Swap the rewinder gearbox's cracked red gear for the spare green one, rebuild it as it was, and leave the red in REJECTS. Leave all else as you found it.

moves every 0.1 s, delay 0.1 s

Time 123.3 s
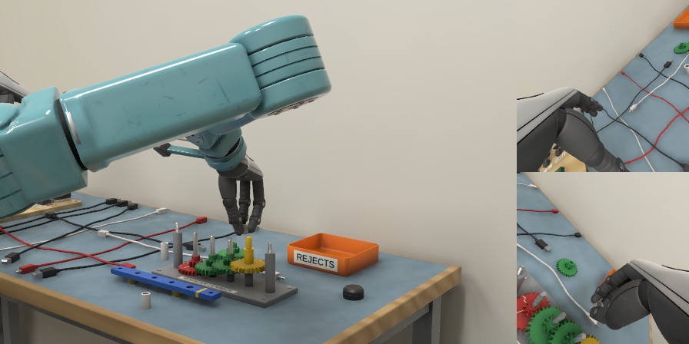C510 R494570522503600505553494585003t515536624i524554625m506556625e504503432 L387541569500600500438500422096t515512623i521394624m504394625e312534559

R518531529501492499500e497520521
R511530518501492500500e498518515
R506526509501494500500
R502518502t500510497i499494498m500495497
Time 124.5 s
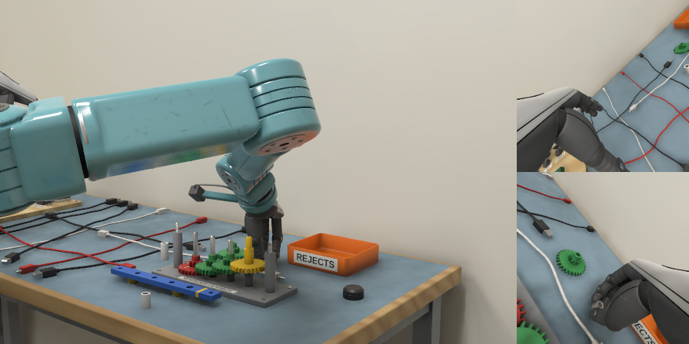C510 R502588535503600507540493592008t515534623i524557625m506559625e503514443 L387541569500600500438500422096t515512623i521394624m504394625e312533559

Rt500488501i500507500m500506500
R500500500t500490500
R500495500t500491500
R500487500
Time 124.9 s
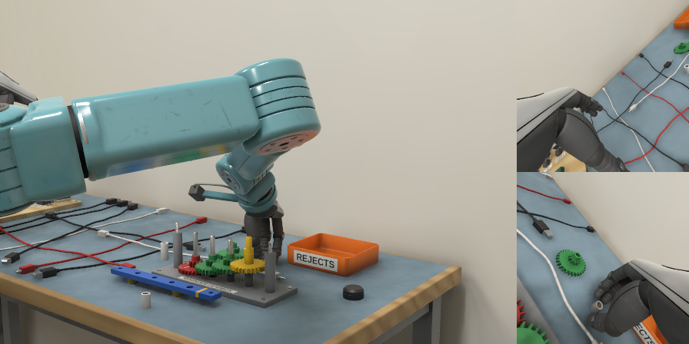C510 R502588535503600507540493591026t515525624i524566625m506567625e503514443 L387541569500600500438500422096t515512623i521394624m504394625e312533559

R500478499500502500500t500501501
R499474496500505500500t500506501
R496471486500507500500t500507500
R494470474500507500500t500505500e504481476
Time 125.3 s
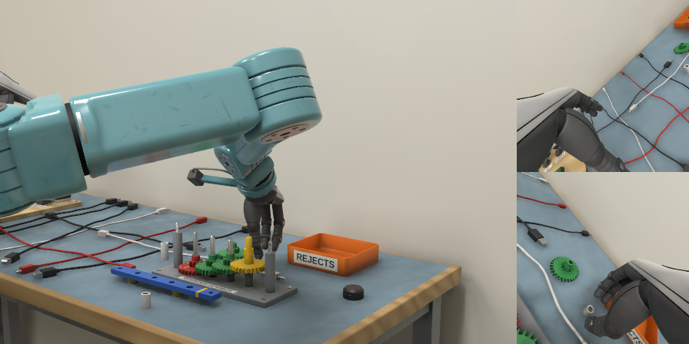C510 R502580534503600506543493590030t515522624i524566625m506567625e503510441 L387540569500600500438500422096t515512623i521394624m504394625e312533559

R492470463500507500500e505479469
R490471458500508500500e504482464
R489473456499508500500e503484462
R490474456499508500500e501487463
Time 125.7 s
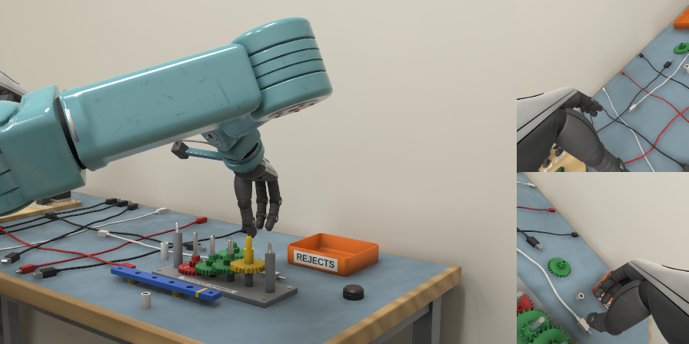C510 R498568520504600507552492585025t515527624i524566625m506567625e504503428 L387541569500600500438500422096t515512623i521394624m504394625e312533559

R492491465499507500500e501496475
R494514477499507501500t500502500i500499500m500498500e503506489
R497528489499505501500t500505500i500495500m500495500e504510499
R499530496t500505500m500495500
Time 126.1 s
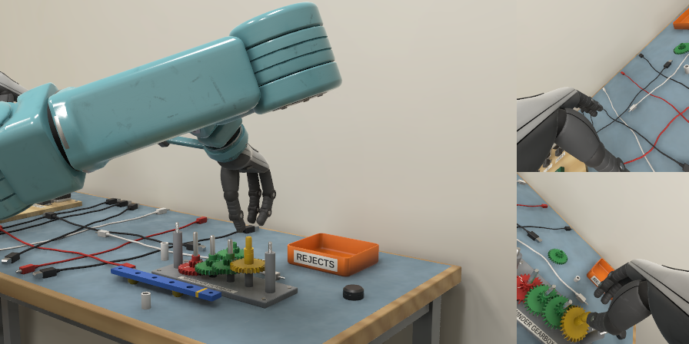C510 R495564506504600506561493579024t515527624i524566625m506566625e505501417 L387540569500600500438500422096t515512623i521394624m504394625e312533559

R499525499t500505500i500495500m500495500
R500517500t500505500i500495500m500495500
R500508500t500505500i500495500m500495500
R500503500t500505500i500495500m500494500
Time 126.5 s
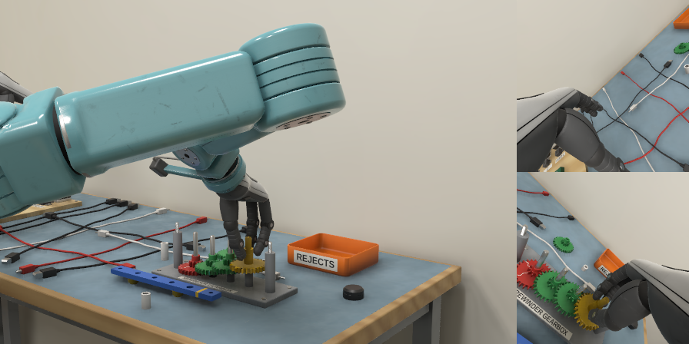C510 R495574505504600505562493578012t515533625i524560625m506560626e506506419 L387541569500600500438500422096t515512623i521394624m504394625e312533559

Rt500501500i500499500m500499500
Rt500505498i499497499m500497498
Rt501510497i499495498m500495497
Rt501513495i498493497m500493496
hold
R500497500
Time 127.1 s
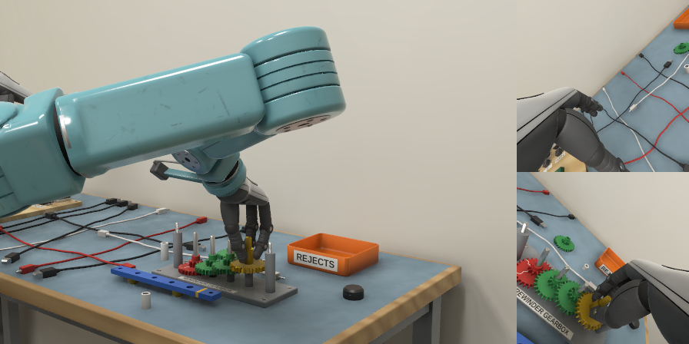C510 R495575505504600505562493578006t515536624i524558625m506558625e507506419 L387541569500600500438500422096t515512623i521394624m504394625e312533559

R500490500
R500481500500499500500
R500473500500494500500
R500465499500489500500e496485483
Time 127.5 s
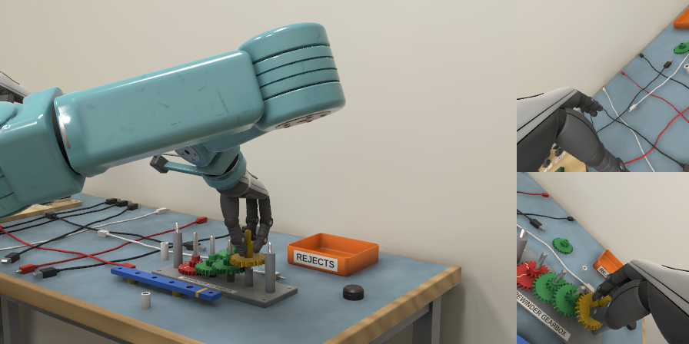C510 R495571505504600505562493578006t515536624i524558625m506558625e506504418 L387541569500600500438500422096t515512623i521394624m504394625e312533559

R500457497500485499500e495483477
R500464489500482499500
R500493475500480500500
R500521463500480500500
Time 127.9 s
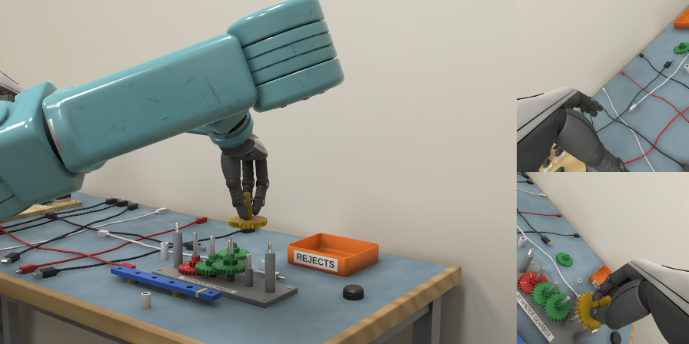C510 R494556503504600506545493589006t515536624i523558625m506558625e505499409 L387541569500600500438500422096t515512623i521394624m504394625e312533559

R500535459500480500500
R499539462500480500500
R499540467500480500500
R500539474500481500500
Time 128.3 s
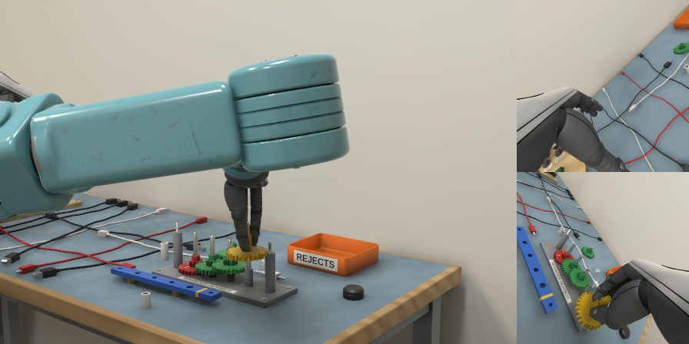C510 R494568487502600507517493598006t515536624i523558625m506558625e504513389 L387540569500600500438500422096t515512623i521394624m504394625e312533559

R500534485499482500500e496518489
R501527494499485500500
R501519499
R500510500500497500500t500507498i500496499m500497499
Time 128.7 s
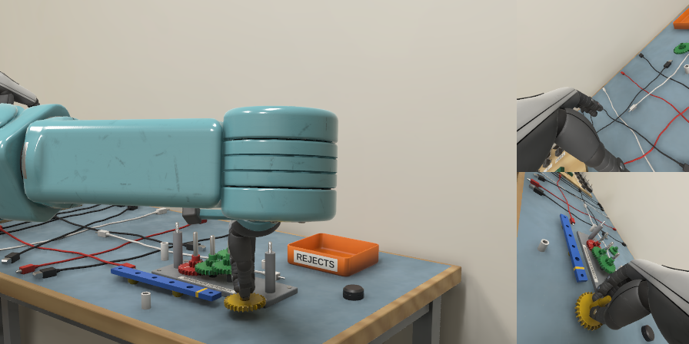C510 R494582480499600507492493599006t515536624i523558625m506558625e502521383 L387541569500600500438500422096t515512623i521394624m504394625e312534559

R499504499t500501500i500499500m500499500
R500501500500499500500t500499500i500501500m500501500
Rt500499500i499502500m500501500
Rt500498500i499502500m500502500
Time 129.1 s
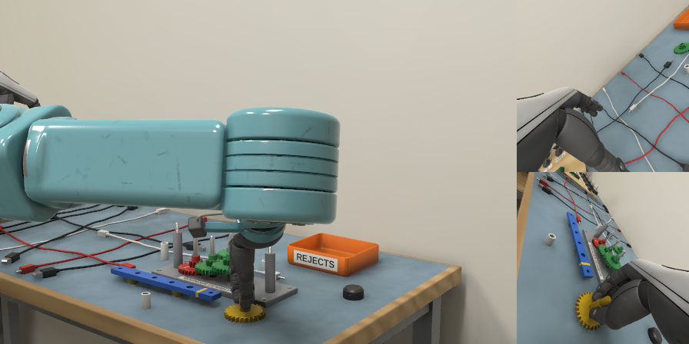C510 R494585480499600507489493599009t515535624i524559626m506558625e503522383 L387540569500600500438500422096t515512623i521394624m504394625e312534559

R500500500t500498500i500503500m500503500
Rt500493500i500506500m500507500
Rt500494500
Ri500504500
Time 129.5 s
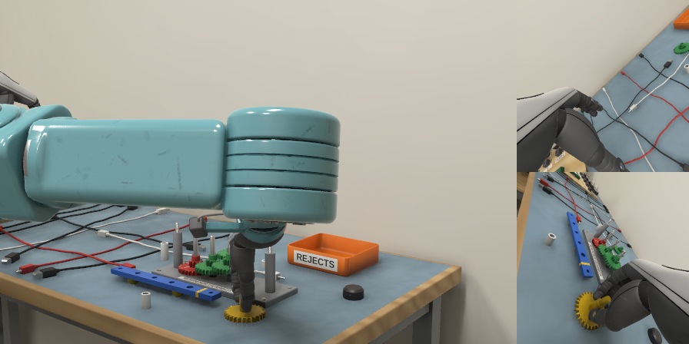C510 R494585480499600507489493599016t515532624i523563625m506562625e503521383 L387540569500600500438500422096t515512623i521394624m504394625e312534559

hold
R500493500
R500485500
R500475500500503500500
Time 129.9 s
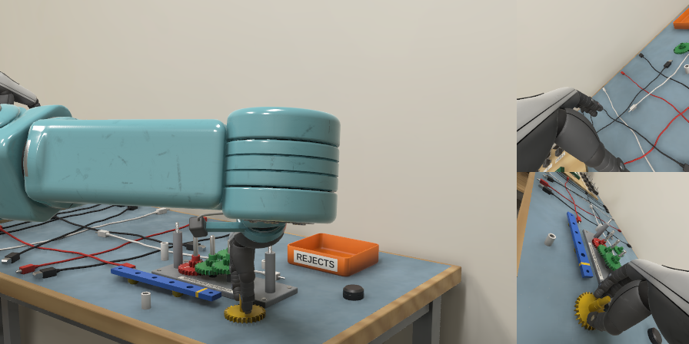C510 R494584480499600507489493599024t515527624i523566626m506566625e502521383 L387541569500600500438500422096t515512623i521394624m504394625e312534559

R500469500500507500500
R498467510500513500500
R494470522499520500500
R491478536499524500500
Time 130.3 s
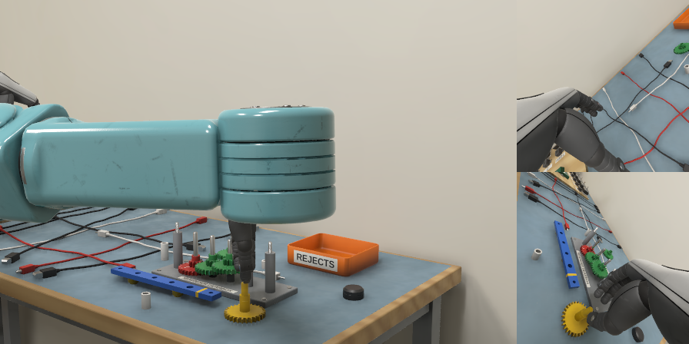C510 R494572481500600507499493600024t515527624i523566626m506566625e502519382 L387540569500600500438500422096t515512623i521394624m504394625e312534559

R490485545500525500500
R489490550501525500500
R488492549501525500500e502476570
R490503539501525501500e497483562
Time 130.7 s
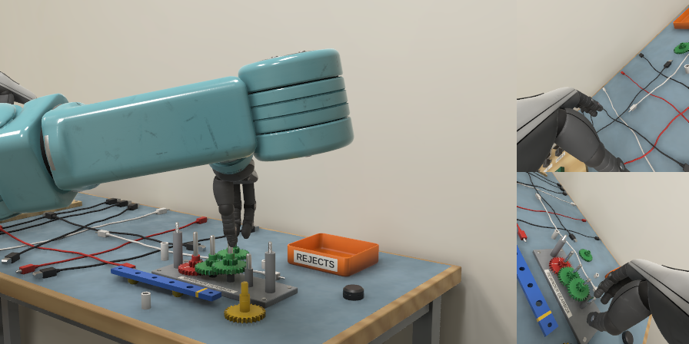C510 R490565498503600506533494594024t515527624i523566626m506566625e507509405 L387541569500600500438500422096t515512623i521394624m504394625e312534559

R493516526501525501500t500502500i500498500m500498500
R497526513501518500500t500505500i500495500m500495500
R499528505t500505500i500495500m500495500
R500523500t500504500i500494500m500494500
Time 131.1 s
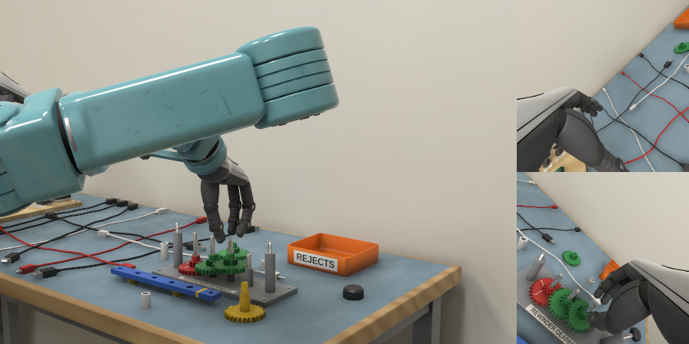C510 R487570511504600505562493579020t515529624i524565626m506564626e506506426 L387541569500600500438500422096t515512623i521394624m504394625e312533559

R500516499t500504500i500494500m500494500
R500508500t500504500i500494500m500494500
Rt500504500i500498500m500499500
Rt500504500i500500499
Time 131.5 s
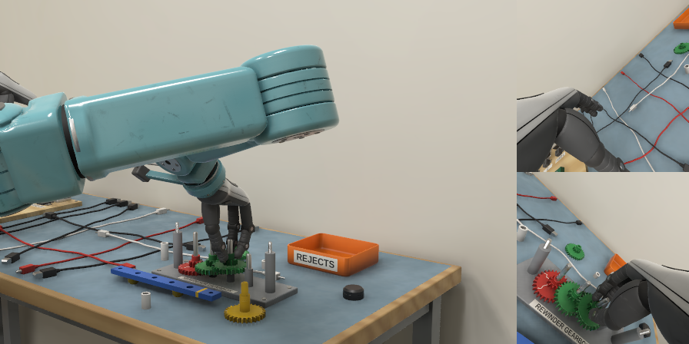C510 R487577511505600506563492578009t515534624i524558626m506558626e506510428 L387541569500600500438500422096t515512623i521394624m504394625e312533559

Rt500504499i500496499m500497499
Rt501508497i499493498m500494497
Rt501512495i498491497m499491496
hold
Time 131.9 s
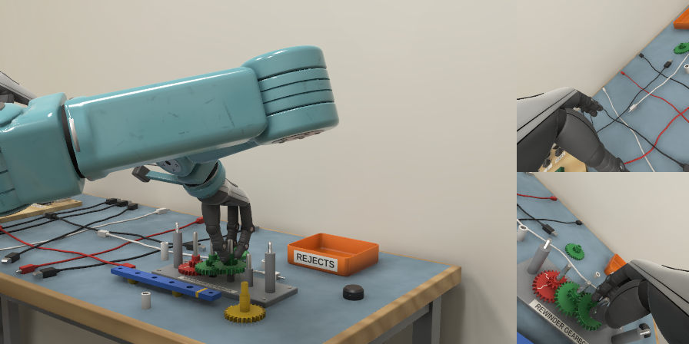C510 R487577511505600506562492578006t515536624i524556626m506558625e506510428 L387541569500600500438500422096t515512623i521394624m504394625e312533559

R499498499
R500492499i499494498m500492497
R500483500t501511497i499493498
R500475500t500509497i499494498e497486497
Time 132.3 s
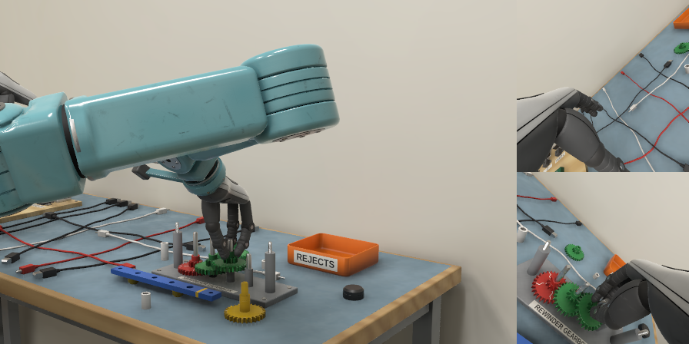C510 R487575511505600506562493578004t516537624i524556625m506557625e506510428 L387541569500600500438500422096t515512623i521394624m504394625e312533559

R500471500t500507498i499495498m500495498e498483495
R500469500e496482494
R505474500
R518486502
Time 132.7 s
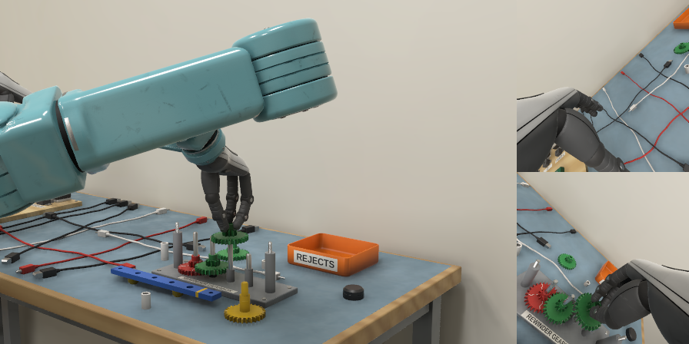C510 R487563511505600506562493578004t516537624i525556625m506556625e505503426 L387541569500600500438500422096t515512623i521394624m504394625e312533559

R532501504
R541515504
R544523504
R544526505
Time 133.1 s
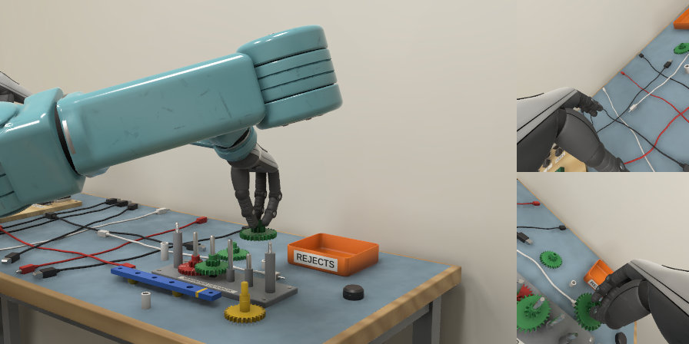C510 R501565512504600505562493578004t516537624i525556625m506556625e506505422 L387541569500600500438500422096t515512623i521394624m504394625e312533559

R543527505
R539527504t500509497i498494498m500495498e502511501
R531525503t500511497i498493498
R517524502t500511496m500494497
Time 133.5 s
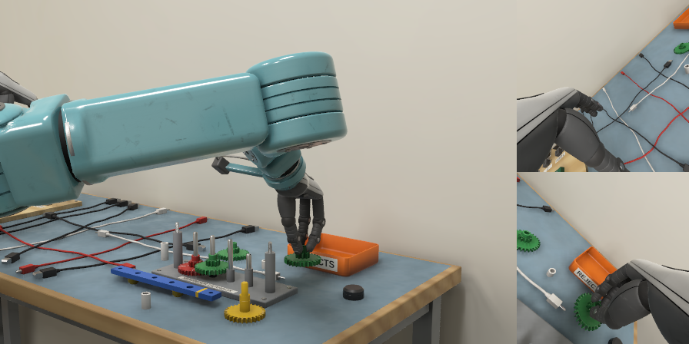C510 R518576514504600505562493578004t516537624i524556625m506556625e508512421 L387540569500600500438500422096t515512623i521394624m504394625e312533559

R507522501t500510497i498494498
R502515500t500507498i498495498m500496498
R500508500t500504499i499497499m500497499
R500504500t500501500i500499500m500499500
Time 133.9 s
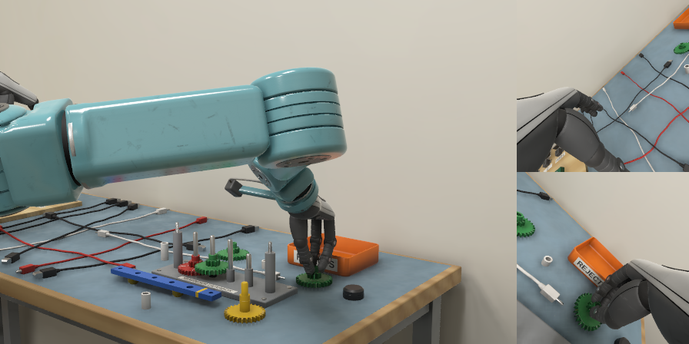C510 R521584514504600506562493578004t516536624i524556625m506556625e508516422 L387541569500600500438500422096t515512623i521394624m504394625e312533559

R500502500500499500500t500500499i501501500m500501500
Rt500499500i500501500m500502500
Rt500498500i500502500m500503500
Rt500498500i500502500m500504500
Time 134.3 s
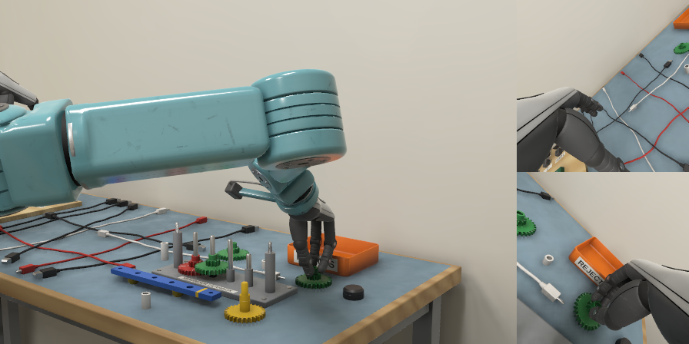C510 R521584514504600506562493578007t516535624i525558626m506556625e508516422 L387541569500600500438500422096t515512623i521394624m504394625e312533559

Rt500492500i500509499m500510500
Rt500490500i500511499m500512500
Rt500494500i499510499m500512501
Rt500498500i499504500m500504501
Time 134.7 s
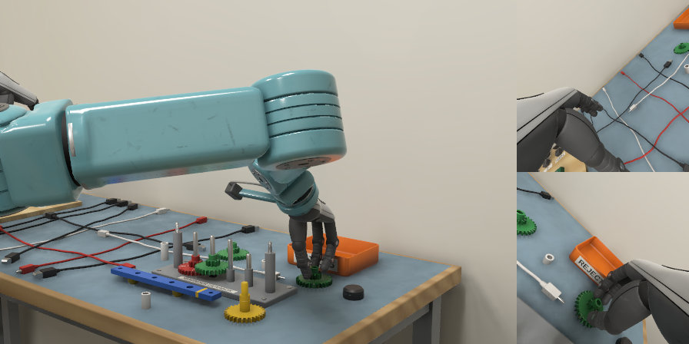C510 R521585514504600506562493578025t515527624i525567625m506567625e508516422 L387541569500600500438500422096t515512623i521394624m504394625e312533559

R500496500i499499500m500499500
R500489500m500497500
R499482500
R497477500
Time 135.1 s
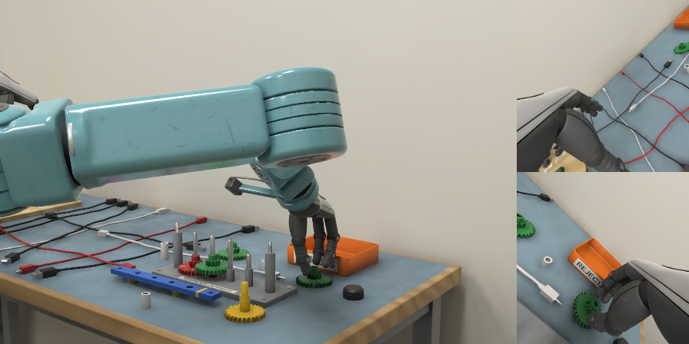C510 R521582514504600506562493578026t515526624i523568625m506568625e508516422 L387541569500600500438500422096t515512623i521394624m504394625e312533559

R489476501
R474478502e497485504
R461481503500501500500
R454484503
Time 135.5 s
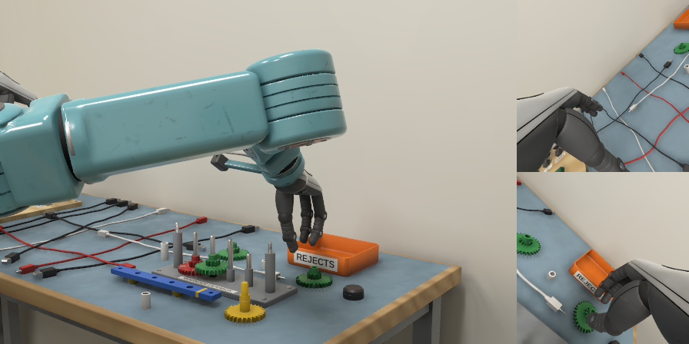C510 R514572515504600506562493578026t515526624i523567625m506567625e507511421 L387540569500600500438500422096t515512623i521394624m504394625e312533559

R451486502
R450487502
R450488503e493486521
R452490503e490485524
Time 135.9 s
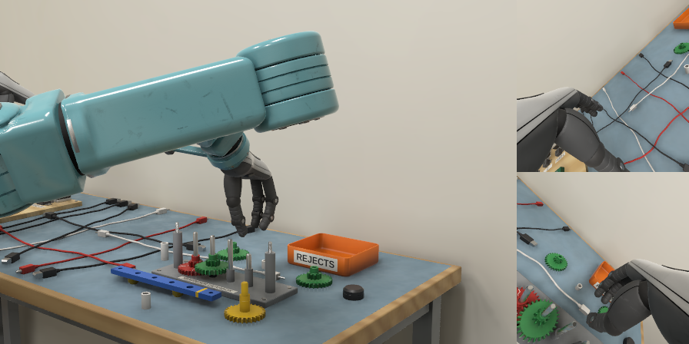C510 R493566516505600506562492578026t515526624i523567625m506567625e506506427 L387541569500600500438500422096t515512623i521394624m504394625e312533559

R461500502
R477516501
R491528501t500504500i500497500m500495500
R498531500
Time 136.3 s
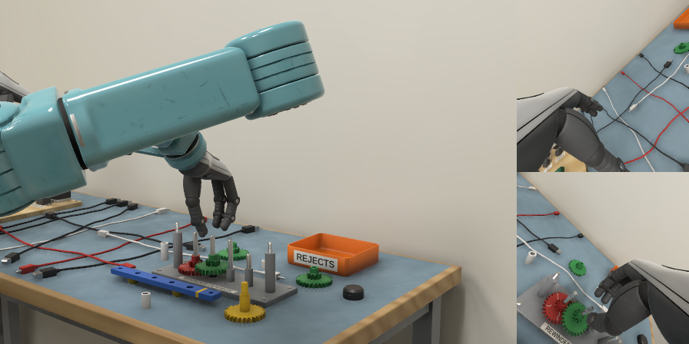C510 R480569517505600506563492578026t515527624i523567625m506567625e503504435 L387541569500600500438500422096t515512623i521394624m504394625e312533559

R500526500i500497500m500495500
R500518500t500503500i500497500m500495500e501508503
R501510500t499503500i500497500m500495500e500503502
R500505500t499503500i500497500m500495500
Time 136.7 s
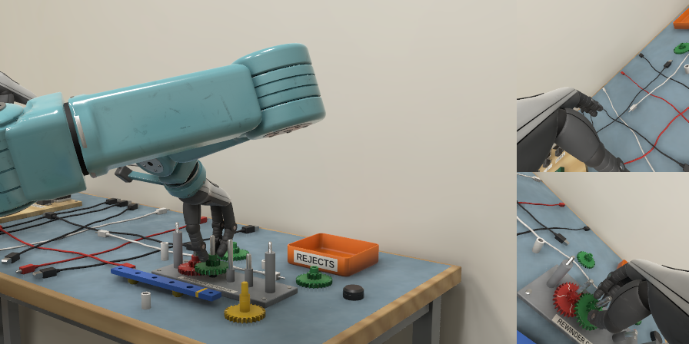C510 R480579517505600506562493578016t516531624i523563625m506560625e503510438 L387540569500600500438500422096t515512623i521394624m504394625e312533559

Rt500504500i500497500m500500499
Rt500504500i500497500m500500499
Rt500504500i500496500
R500500500t500499500i500496500
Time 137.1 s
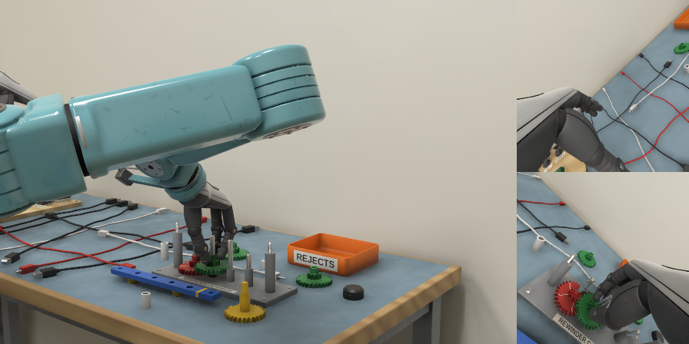C510 R480579517505600506563492578010t515535624i523560625m506560625e503510438 L387540569500600500438500422096t515512623i521394624m504394625e312533559

Rt500501500i500501500
Rt501506498i500499499m500497499
Rt501510497i499498498m500496498
Ri499497499
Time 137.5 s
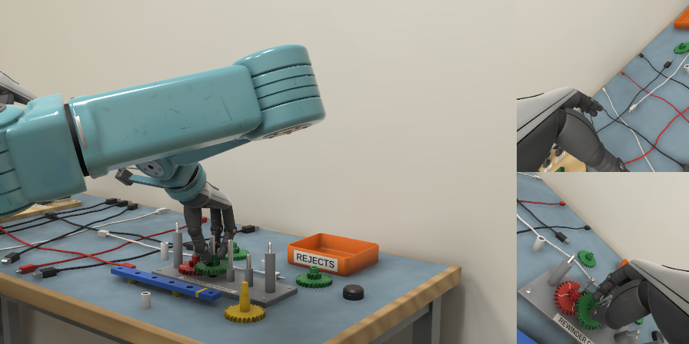C510 R480579517505600506562493578008t515536624i524559625m506560625e503510438 L387540569500600500438500422096t515512623i521394624m504394625e312533559

Rt501507498i499496499m500496498
hold
Rt500506498
Rm500496499
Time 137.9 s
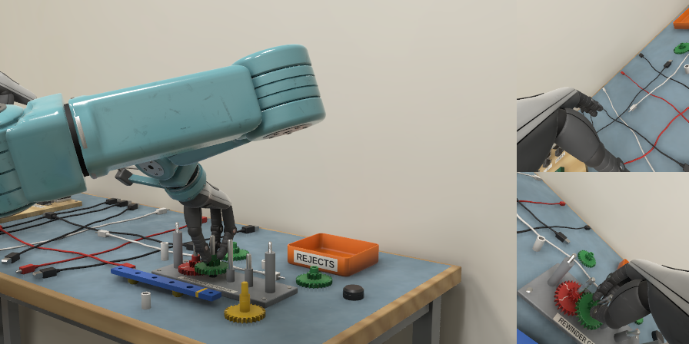C510 R480579517505600506562493578007t516537624i523559625m506559625e503510438 L387541569500600500438500422096t515512623i521394624m504394625e312533559

hold
R500497500
R500490500
R500482500
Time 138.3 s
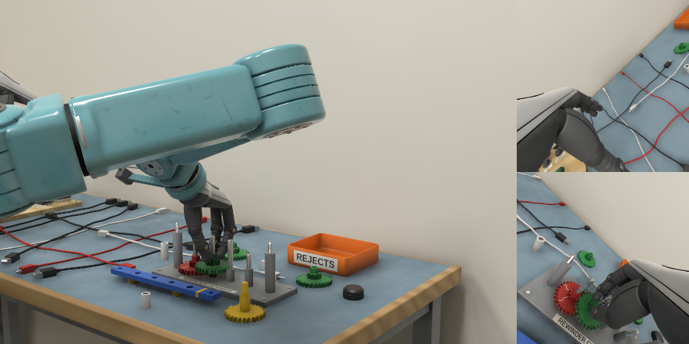C510 R480578517505600506562493578007t515537624i523559625m506559625e503510438 L387541569500600500438500422096t515512623i521394624m504394625e312533559

R500474500
R500470500
R500468500e496481494 Le500501500
R504470497
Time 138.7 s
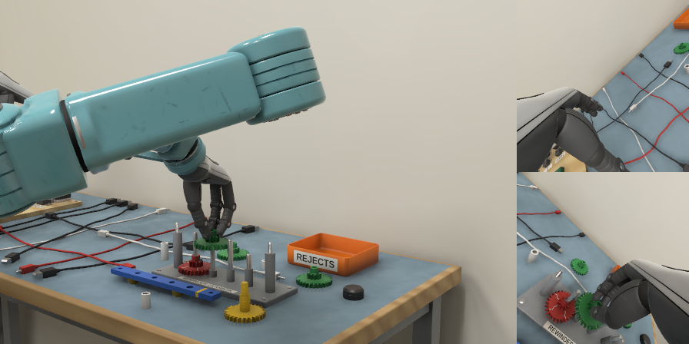C510 R480568517505600506562493578007t515537624i523559625m506559625e503505436 L387541569500600500438500422096t515512623i521394624m504394625e312533559

R511472490
R521480481
R531492471
R537502465e509511450
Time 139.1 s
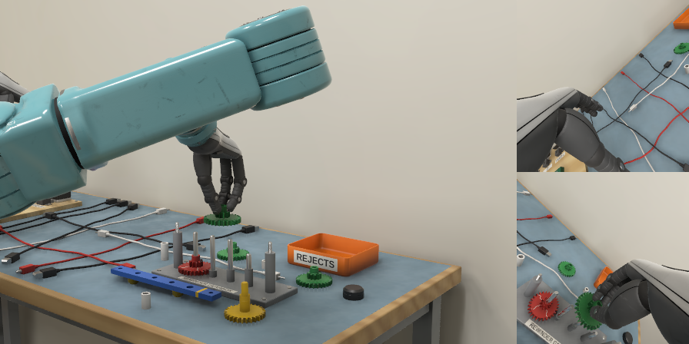C510 R486558511505600506562492578007t515537624i523559625m506559625e504500428 L387541569500600500438500422096t515512623i521394624m504394625e312534559

R539505463e506513447
R539505463t499508498m500496498e502515448
R540505463t500509497m500495498
R537511465t500510497i499495499
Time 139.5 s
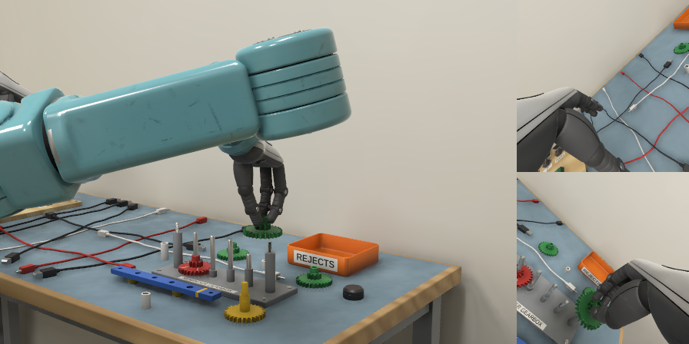C510 R502559496504600506562493578006t515537624i523559625m506559625e506506406 L387541569500600500438500422096t515512623i521394624m504394625e312533559

R533521469m499494497
R525532477
R513540488
R504541496t500507497i500496498m500495498
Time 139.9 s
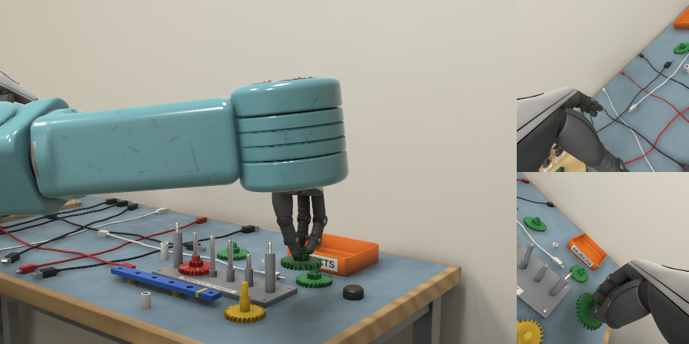C510 R514570484504600506562493578005t515538624i523558625m506559625e505515390 L387540569500600500438500422096t515512623i521394624m504394625e312533559

R500535500t499505498i500498499m501496499
R500526500e502503506
R500516500t499506498
R500508501t500504499i500499500m500498499
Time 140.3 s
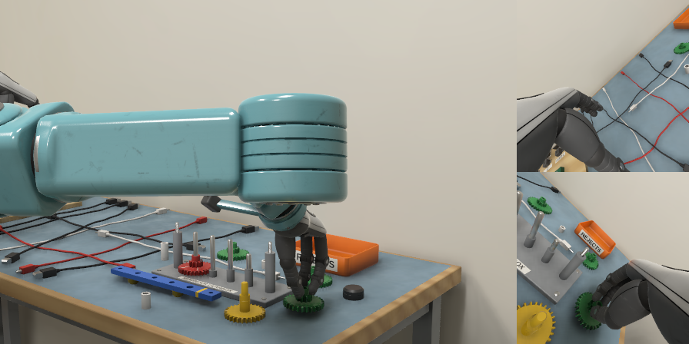C510 R515583484504600506562493578006t515537623i524558625m507559625e505519391 L387541569500600500438500422096t515512623i521394624m504394625e312534559

R499504500t500501500m499500500
R500501500500499500500t500499500i500501500m499501500
R500500500t500499500i500501500m500502500
Rt500498500i500503500m500502500
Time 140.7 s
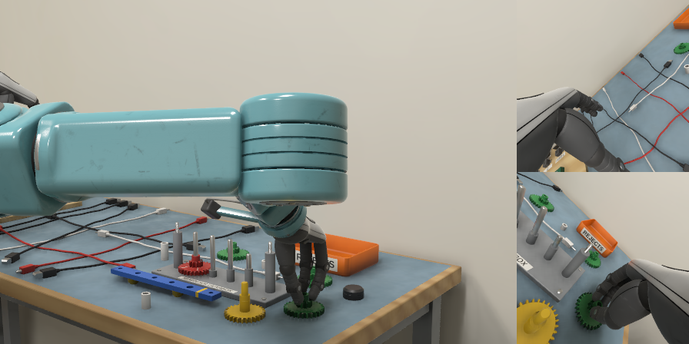C510 R515585484505600506562493578008t515536624i524559625m506560625e505519391 L387540569500600500438500422096t515512623i521394624m504394625e312533559

Rt500497500i500503500m500503500
Rt500493500i500506500m500506500
Rt500493500
Ri500504500
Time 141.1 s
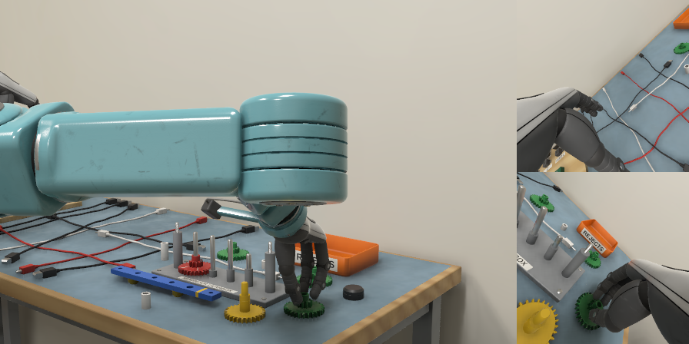C510 R515585484504600506562493578018t515531624i524564625m506565625e505519391 L387541569500600500438500422096t515512623i521394624m504394625e312534559

R500499500
R500493500
R500485500t500499501
R500478500
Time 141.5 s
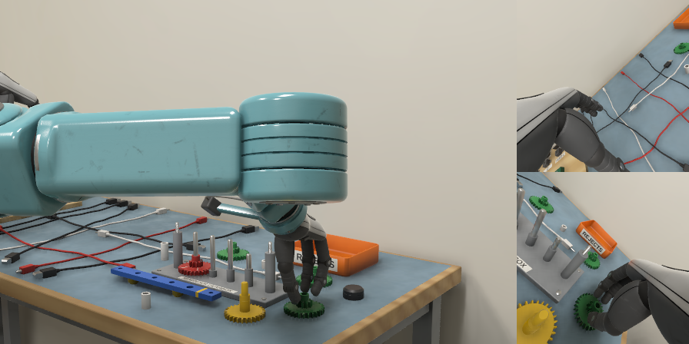C510 R514583484504600506562493578024t515528624i524566625m506567625e505519391 L387541569500600500438500422096t515512623i521394624m504394625e312534559

R499473500
R495466505
R489462510t501500500
R478471520e503480523
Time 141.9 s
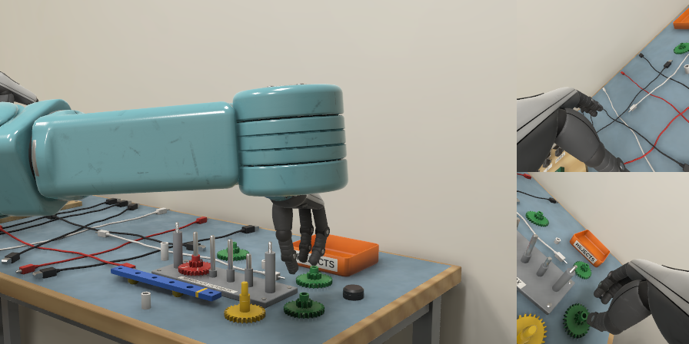C510 R513570485504600506562493578024t514527625i524566625m506567625e505517390 L387540569500600500438500422096t515512623i521394624m504394625e312534559

R468484530500501500500
R462494536
R460498537
R460499536e498483553
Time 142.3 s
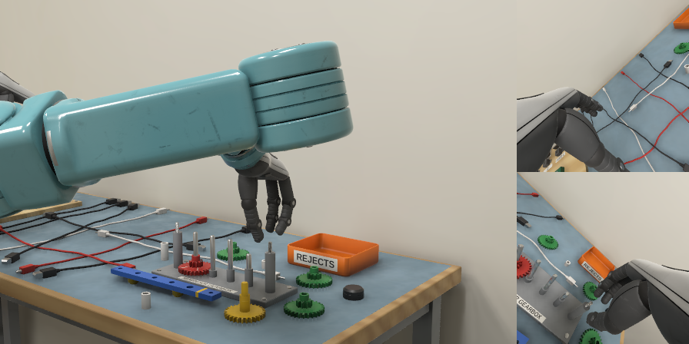C510 R500564498505600506562493578024t515527625i524566625m506567625e507509404 L387541569500600500438500422096t515512623i521394624m504394625e312533559

R460498536
R460498536
R460499536
R464505533e485495549
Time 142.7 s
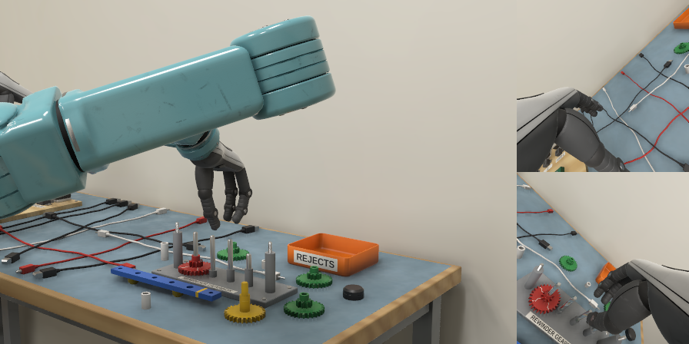C510 R483563513505600506563493578024t515527625i524566625m506567625e505503427 L387541569500600500438500422096t515512623i521394624m504394625e312534559

R469511528e483498543
R480520518
R492529507t500503500i500499500m500498500
R500532501500500501500t500506500i500496500m500495500
